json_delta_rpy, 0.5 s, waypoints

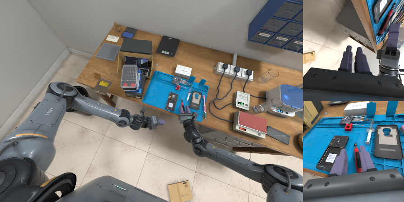R 517 -109 52, 85 32 -41, 34 -94 -1, 32. L 373 -2 27, 36 -68 -64, 42 -50 76, 12. Camera 213 19 801, 34 12 -93, 34 -94 0

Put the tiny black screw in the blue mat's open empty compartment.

{"right": {"position": {"x": -6.8, "y": 28.6, "z": 8.5}, "rotation": {"roll": -12.0, "pitch": 28.1, "yaw": -12.2}, "grip": 0.10}, "left": {"position": {"x": 0.2, "y": 0.1, "z": 0.3}}}
